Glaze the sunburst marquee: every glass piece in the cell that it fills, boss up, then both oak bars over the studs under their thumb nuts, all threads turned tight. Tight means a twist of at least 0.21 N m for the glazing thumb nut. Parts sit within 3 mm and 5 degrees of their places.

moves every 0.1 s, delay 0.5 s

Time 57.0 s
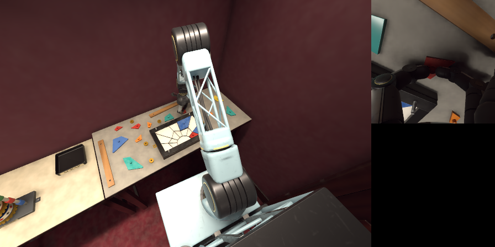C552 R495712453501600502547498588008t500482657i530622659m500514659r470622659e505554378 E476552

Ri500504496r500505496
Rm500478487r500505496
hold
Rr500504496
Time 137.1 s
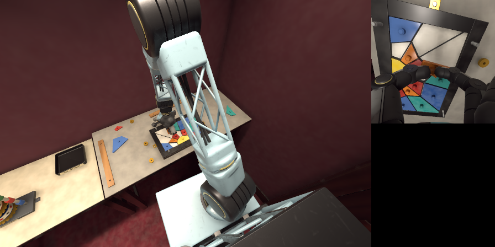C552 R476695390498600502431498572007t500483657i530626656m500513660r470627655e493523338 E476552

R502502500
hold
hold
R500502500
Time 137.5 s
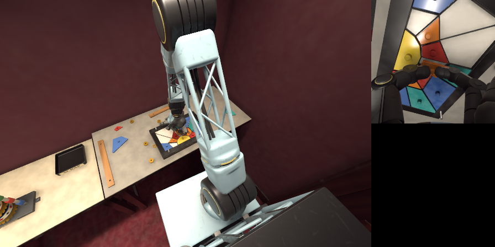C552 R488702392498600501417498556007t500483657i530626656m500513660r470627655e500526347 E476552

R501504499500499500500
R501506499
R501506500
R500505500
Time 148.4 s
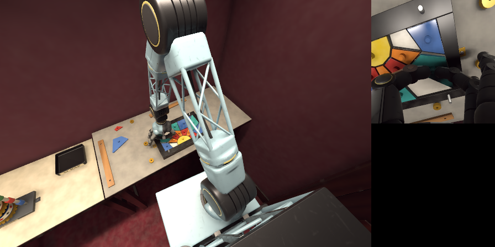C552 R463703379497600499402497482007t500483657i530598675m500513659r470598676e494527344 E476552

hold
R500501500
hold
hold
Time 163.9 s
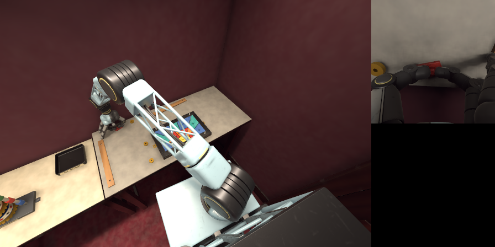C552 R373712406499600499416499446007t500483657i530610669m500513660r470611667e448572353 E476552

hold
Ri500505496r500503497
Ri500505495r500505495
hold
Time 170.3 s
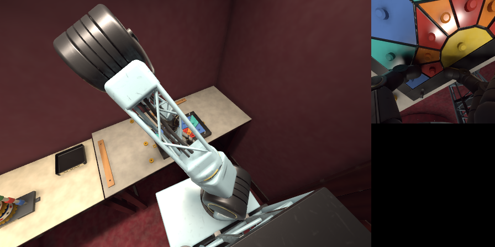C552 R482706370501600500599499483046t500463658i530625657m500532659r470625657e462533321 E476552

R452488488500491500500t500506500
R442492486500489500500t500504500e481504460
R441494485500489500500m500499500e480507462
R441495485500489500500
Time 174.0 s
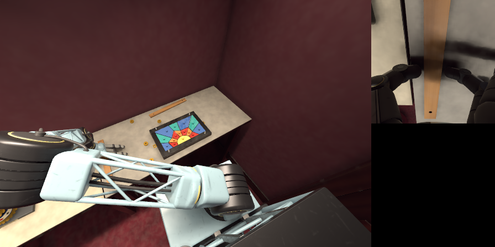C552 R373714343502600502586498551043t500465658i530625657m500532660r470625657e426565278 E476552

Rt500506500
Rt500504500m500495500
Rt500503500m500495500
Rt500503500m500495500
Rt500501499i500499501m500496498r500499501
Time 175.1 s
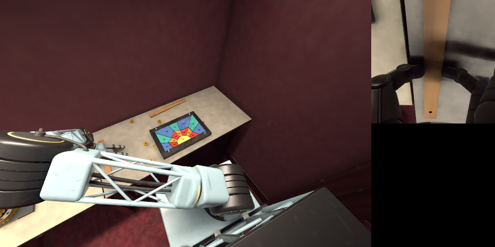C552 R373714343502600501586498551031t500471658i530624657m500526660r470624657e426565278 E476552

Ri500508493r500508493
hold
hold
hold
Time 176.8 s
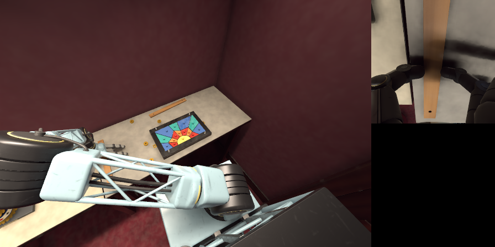C552 R375711344502600502585498553028t500472657i530626655m500524660r470626655e429561279 E476552

R557486514500481499500
R557488514500481499500
R557489513500481499500
R558489513500481499500
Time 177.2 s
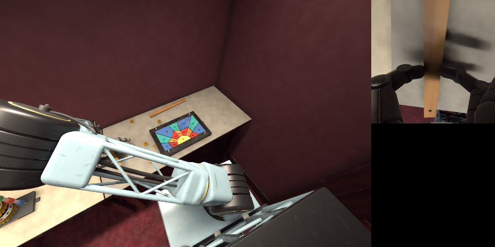C552 R394701348500600502570499571028t500472657i530626655m500524660r470626655e442544285 E476552

R558491513500481499500
R558492514500480499500
R557493513500480499500
R555494512500481499500e532486520
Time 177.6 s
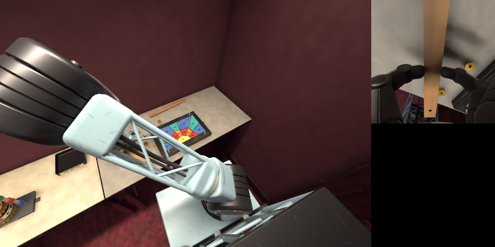C552 R419695354500600502546498589028t500472657i530626655m500524660r470626655e457530296 E476552

R554495512500482499500e531488518
R551497512500483499500
R548498512500484499500
R546499511500485499500e524494515
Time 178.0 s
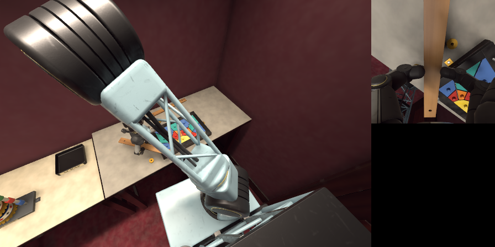C552 R444691360499600503517498599028t500472657i530626655m500524660r470626655e473521307 E476552

R544500510500485500500e518497512
R543501509500485500500e513499511
R543504510500486499500e510501513
R542507510500486499500e508504516
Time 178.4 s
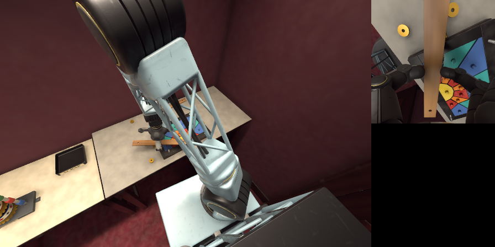C552 R467690365499600503489497599028t500472657i530626655m500524660r470626655e487516316 E476552

R540510509500486499500e507505519
R531513507500489499500e508507524
R521516505500493500500e509508526
R510511503e505506517
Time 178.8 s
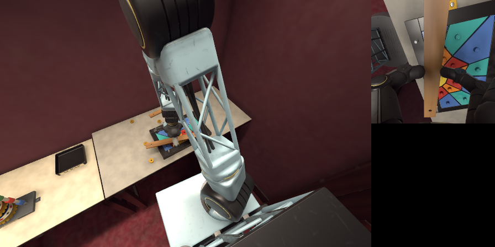C552 R486690370498600502467497594028t500472657i530626655m500524660r470626655e495515322 E476552

hold
R500499499
R500500500
hold
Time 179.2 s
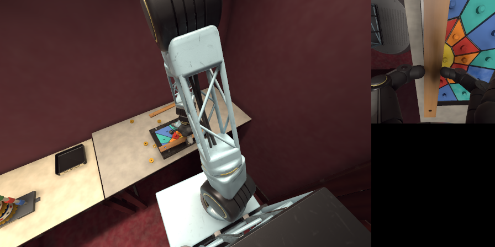C552 R501695374498600502450498587028t500472657i530626655m500524660r470626655e499518332 E476552

R500501500501499499500
R500503499
R500505500
R500505500
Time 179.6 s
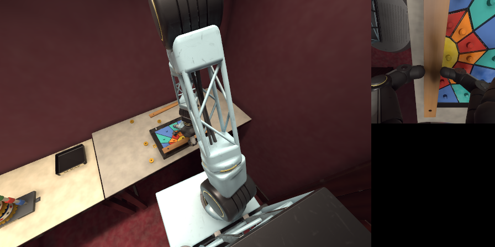C552 R503697374498600502449498586028t500472657i530626655m500524660r470626655e500519334 E476552

R500504500
R501504500
hold
hold
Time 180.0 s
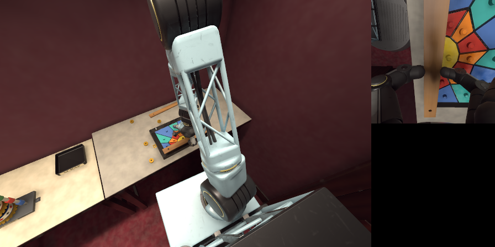C552 R503698374499600503448497586028t500472657i530626655m500524660r470626655e500519335 E476552

hold
R500503500
R500508500
R500509500
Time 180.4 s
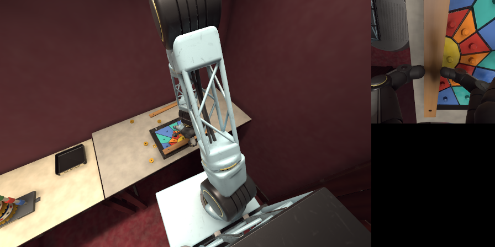C552 R503700374499600502448497586028t500472657i530626655m500524660r470626655e500520337 E476552

R500508500
R500507500
R500505500
R500502500
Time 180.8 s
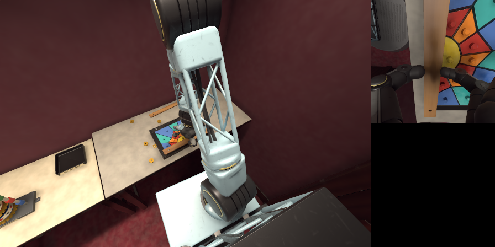C552 R503701374499600503448497586028t500472657i530626655m500524660r470626655e500521339 E476552

hold
hold
Rt500502499m500497499
Rt500501500m500499500
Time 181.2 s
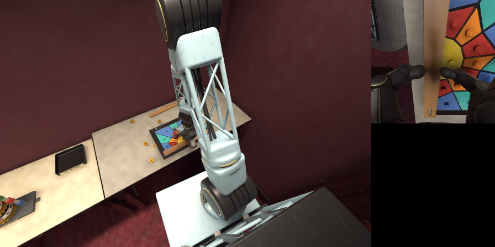C552 R503704374499600502448497586028t500472657i530626655m500524660r470626655e502523343 E476552

Rt500499500m500501500
hold
Rt500498500m500502500
Rt500498500m500502500
Rt500496500m500505500
Ri500499501m500505500r500499501
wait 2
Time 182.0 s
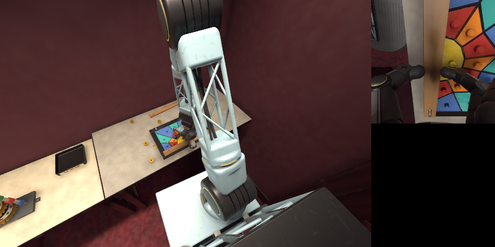C552 R503705374499600503448497586030t500471658i530626655m500525660r470626655e502523343 E476552

Ri500499501r500499501
hold
R500499501
R497491507499500500500
R493482515498500499500
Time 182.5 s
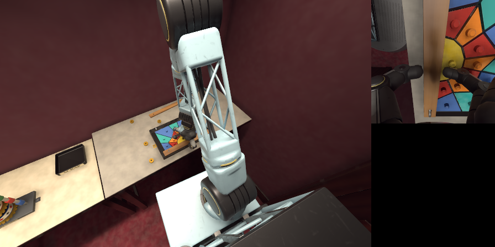C552 R503705374499600502448497586039t500468657i530625656m500530660r470625656e502523343 E476552

R487478528497499498500e480498482
R482480541496498497500e482504494
R480484551495498497500e475513504
R476488555494498497500
R475492557494498496500
R476495558495498496500
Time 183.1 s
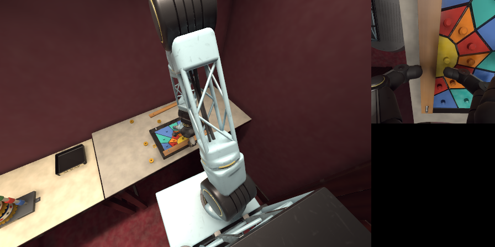C552 R501700379499600500448499586039t500467658i530625657m500530660r470625657e496522337 E476552

R475497558495498496500
R475500557495498496500e477537530
R475505557495498497500e479541532
R476509555496498497500e483544534
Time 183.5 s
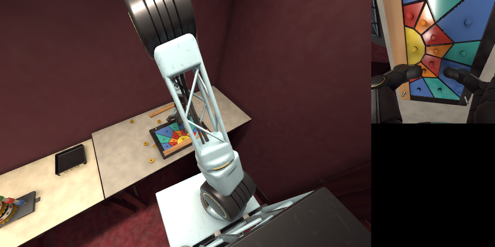C552 R492693401504600492446509584039t500467658i530625657m500530660r470625657e485530342 E476552

R482513542497499498500e489539529
R489516527498499499500
R494512513
hold
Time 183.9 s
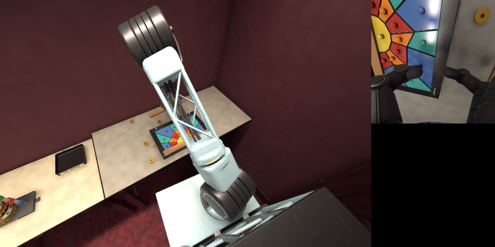C552 R481692425511598483444520581039t500467658i530625657m500530660r470625657e474546356 E476552

hold
hold
R501507501500500500500
R501514503
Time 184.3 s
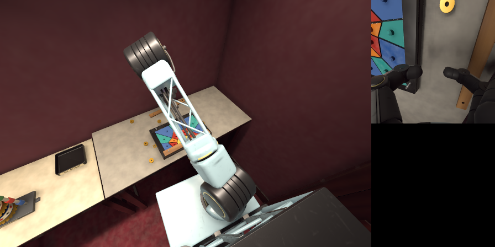C552 R474698441515596478444526578039t500467658i530625657m500530660r470625657e471560365 E476552

R500516503499500499500
R500514501
R500510499
R501506499
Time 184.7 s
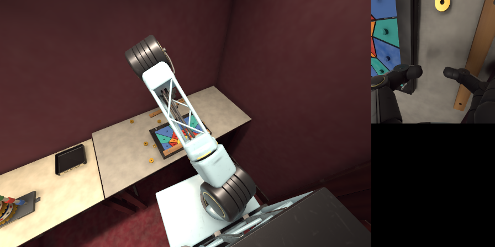C552 R473699442515597479444526579039t500467658i530625657m500530660r470625657e471561366 E476552

R503502496500500500500
R506499491499500499500
R509497487498500498500
R512496483497501498500
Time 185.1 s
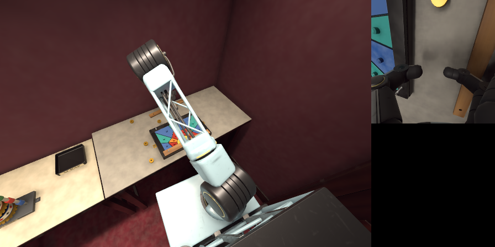C552 R474705442516596478444527578039t500467658i530625657m500530660r470625657e470565369 E476552

R513496482497500498500
R514497481497500498500
R513497481497500498500e498494494
R512497483497500498500
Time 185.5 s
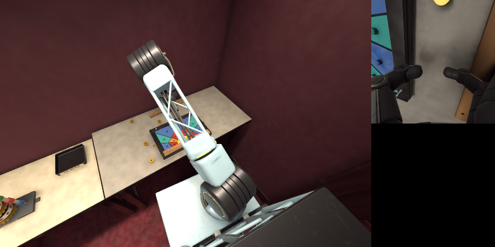C552 R476706440517596477444528578039t500467658i530625657m500530660r470625657e470564368 E476552

R510497486497500498500
R508497489
R504496495
R499493501501500501500
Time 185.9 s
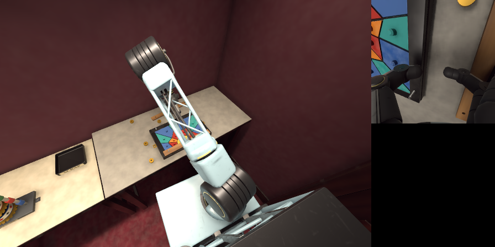C552 R481704432519594473445533577039t500467658i530625657m500530660r470625656e470560365 E476552

R494489511505500504500
R489488522510500507500
R483496536517500511500
R480507544520500514500
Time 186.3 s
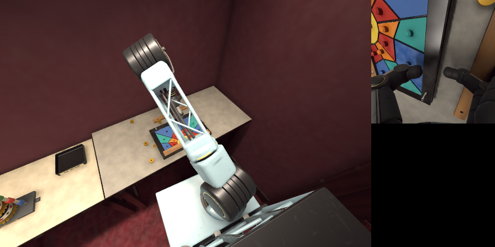C552 R485703426521593471446536576039t500467658i530625656m500530660r470625657e470558363 E476552

R484515535516500512500e514499508
R490517522511500507500e507504508
R494512510506500503500e504503506
Re503500502
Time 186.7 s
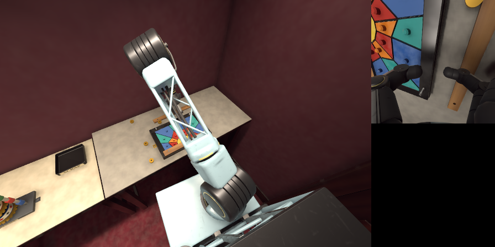C552 R481699434513597481444523579039t500467658i530625657m500530660r470625657e475552362 E476552

hold
hold
R500507500500503501500t500499500m500502500
R499514500500505501500t500498500r500502498
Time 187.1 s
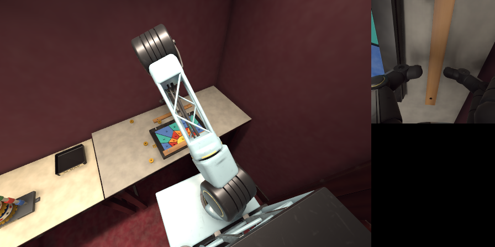C552 R475705447500600501442499581039t500467658i530625657m500530660r470624657e479553365 E476552

R499517500500504500500
R499515500r500501499
R500511500r500500501
R500508500
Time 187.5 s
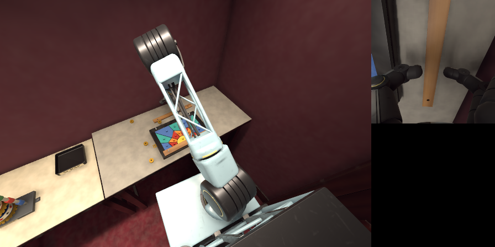C552 R475705447499600502443498582039t500467658i530625657m500530660r470623658e479553366 E476552

R500504500
R500502500r500501499
hold
hold
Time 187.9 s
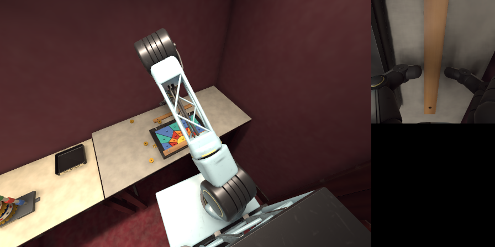C552 R475712447499600502447498585043t500466657i530625657m500532660r470624657e478557369 E476552

R500501500t500503501m500498500
Rt500506501m500495500
hold
Rt500505500m500495500
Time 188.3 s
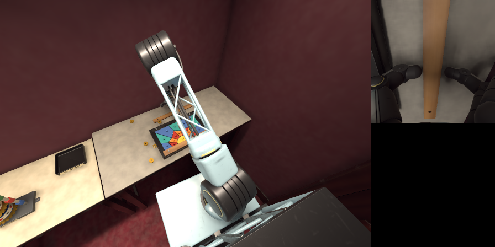C552 R474714447499600502447498585043t500466657i530625657m500532660r470624657e478558369 E476552

Rt500504500m500495500
Rm500495500
Rt500500499m500496498
Rt500506497i500494505m500488494r500495505
Rt500511494i500493506m500480489r500493506
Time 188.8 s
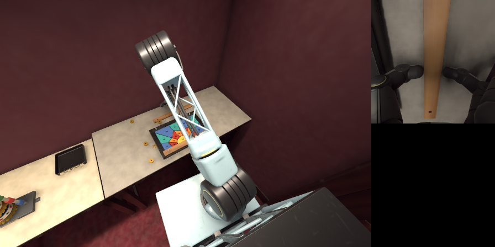C552 R474714447499600502447498585034t500470658i530625657m500527660r470625657e478558369 E476552

Rt500511495i500493506m500482491r500493506
Rt500511496i500492506m500484494r500492506
R500499500i500492506r500492506
R501492499t500512496i500492506m500483493r500492506
R501482496t500510496i500492505m500485494r500492505
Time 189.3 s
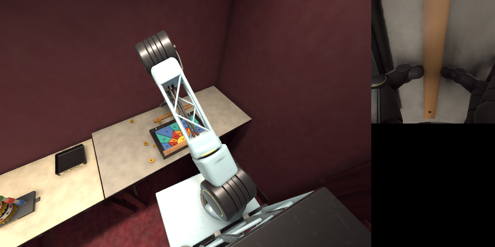C552 R474714447499600502447498585029t500471657i530621660m500523658r470621660e478558369 E476552

R501470488t500510495i500492505m500484492r500494504e499478481
R501463479
R501464468500501500500t500513494i500494504m500481491r500495503
R503471459
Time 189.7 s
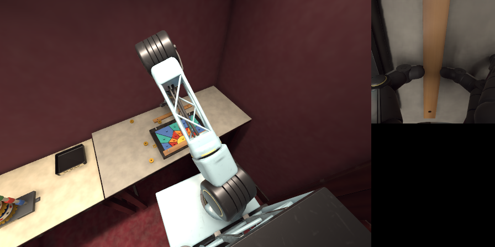C552 R475713447499600502447497584028t500472658i530613666m500523660r470613667e478557368 E476552

R503482455499501500500t500514494i500495502m500479490
R502493456499501500500t500514493i500498501m500478489r500497502
R502504468t500515493i500498501m500477488r500496502
R501509481t500515492i500497501
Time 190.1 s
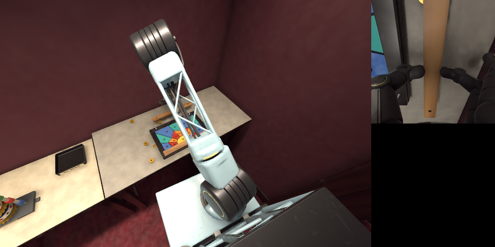C552 R475699438498600503447497585028t500472658i530605671m500523660r470607671e480545358 E476552

R501507492i500496502m500476487
Rt500516491i500496502m500476486r500497501
R500500500
Rt500516492i500498501r500496501
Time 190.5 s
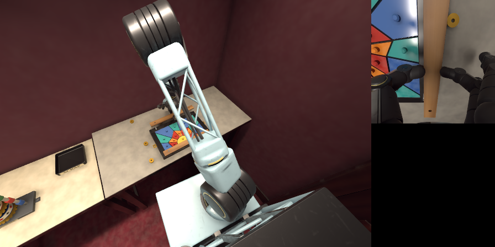C552 R476695421498600503448496585027t500472658i530601674m500523661r470602673e482534348 E476552

hold
hold
R501501500
R501503501
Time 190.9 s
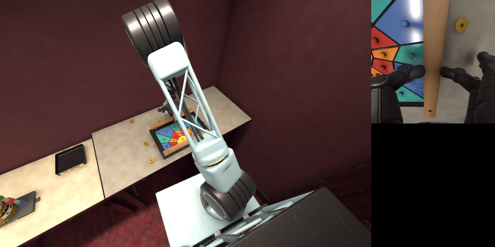C552 R476697419498600502448497585027t500473658i530597676m500523661r470598675e482535348 E476552

R501505501
R501505500
R500505499
R500504499500501501500
R500502500
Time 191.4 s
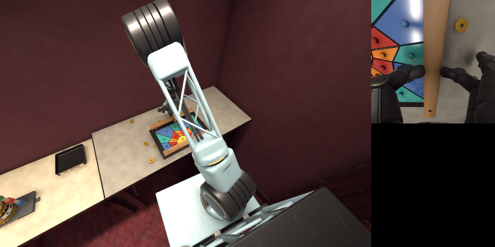C552 R476697419498600502448497585027t500473659i530596676m500523661r470595676e482535348 E476552

hold
hold
R500503500
R500507500e495505503
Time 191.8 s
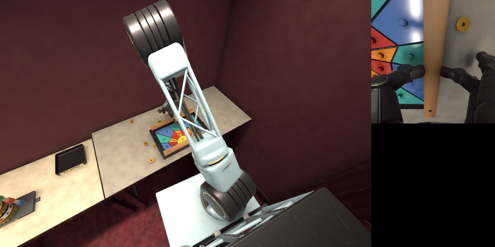C552 R477699419498600502448497585027t500473659i530596676m500523661r470595676e482536350 E476552

R500509500
R500508500
R500507500
R500505500
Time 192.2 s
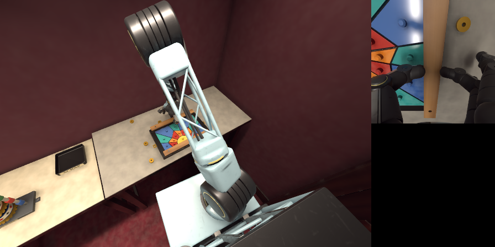C552 R477700419497600502449497586027t500472659i530596676m500523660r470595676e482537350 E476552

R500502500
hold
hold
Rt500508496m500487494
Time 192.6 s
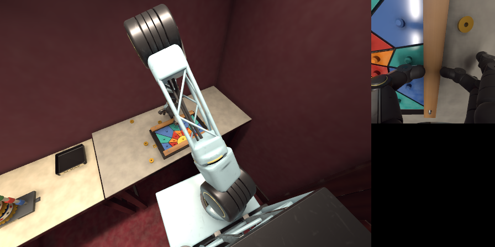C552 R477703419497600502449497586027t500472659i530596676m500523660r470595676e481539352 E476552

Rt500501500m500499500
Rt500499500m500501500
Rt500499500
R500500500t500498500m500502500
Ri500504498m500503500r500504498
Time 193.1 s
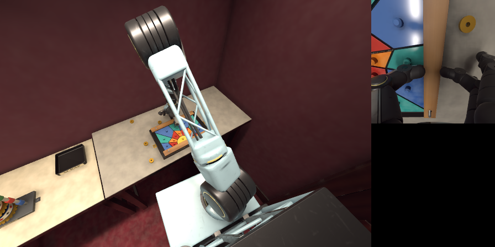C552 R477705419497600502449497586027t500472659i530596676m500523661r470595676e481539353 E476552

Rt500495500i500516491m500506500r500516492
Rt500496499i500519489r500520489
Ri500519488r500516490
Ri500515489r500514490
Ri500511492m500501499r500511492
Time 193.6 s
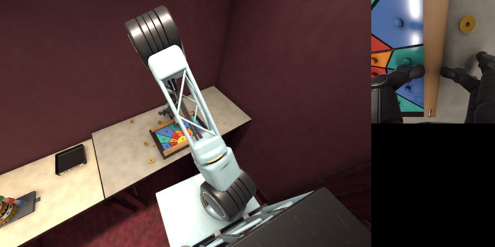C552 R477705419497600502449497586030t500471659i530596676m500524661r470595676e481539353 E476552

Ri500507494
R500496500r500504496
R499488500i500501499
R495478500i500504496r500501499
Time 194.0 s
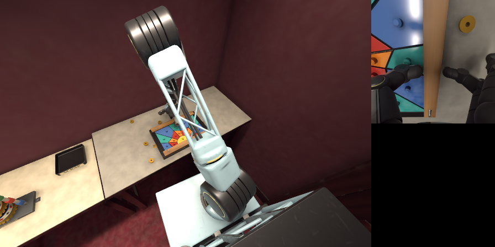C552 R477705419497600502449497586039t500468658i530615665m500530661r470614665e481539353 E476552

R489469500
R486470500i500504496
R488479500
R491489501
